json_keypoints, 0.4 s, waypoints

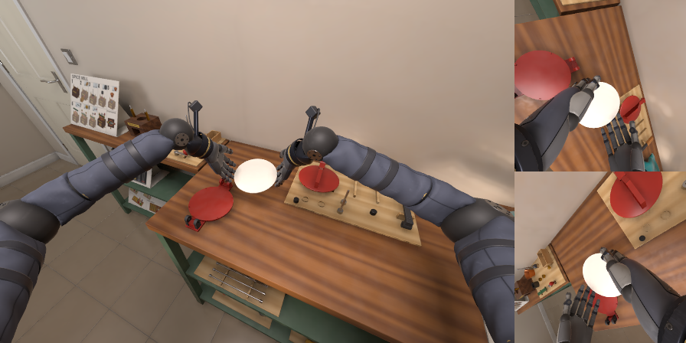R 611 -9 206, 36 88 -29, 38 -43 -82, 29, tips 55 104 74, 27 143 97, 5 153 103, -18 145 97, -40 123 85. L 616 32 205, 11 -95 -29, -49 -31 82, 29, tips 56 -104 74, 27 -143 97, 5 -153 101, -18 -146 97, -40 -123 85. Base. Head 0 40. Camera 135 0 562, 76 0 -65, 0 -100 0
{"right": {"points": [567.8, -115.5, 241.1, 601.7, 1.2, 226.1, 620.6, -19.9, 185.7], "thumb": [55.2, 103.8, 74.5], "index": [26.8, 143.4, 96.9], "middle": [4.5, 152.9, 102.6], "ring": [-17.5, 144.7, 96.8], "little": [-40.3, 123.2, 84.7]}, "left": {"points": [602.9, 146.1, 240.3, 604.0, 24.5, 225.4, 628.0, 39.7, 185.1], "thumb": [56.0, -103.8, 74.3], "index": [26.8, -143.0, 96.9], "middle": [4.6, -153.2, 101.3], "ring": [-17.7, -145.7, 96.5], "little": [-39.8, -123.0, 85.0]}, "base": [0.0, 0.0, 0.000], "head": [0.000, 0.701]}

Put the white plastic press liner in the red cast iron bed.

{"right": {"points": [568.4, -114.4, 239.8, 602.2, 2.2, 225.1, 620.6, -17.7, 186.1], "thumb": [55.3, 103.8, 74.5], "middle": [4.4, 148.8, 107.2], "ring": [-17.4, 144.7, 97.1], "little": [-40.3, 122.9, 84.2]}, "left": {"points": [603.5, 145.2, 239.2, 604.5, 23.7, 225.0, 627.7, 37.8, 185.8], "thumb": [55.4, -103.7, 75.0], "middle": [3.7, -149.9, 103.6], "ring": [-17.7, -144.5, 97.7], "little": [-40.1, -123.0, 84.7]}, "base": [0.0, 0.0, 0.049], "head": [-0.002, 0.702]}
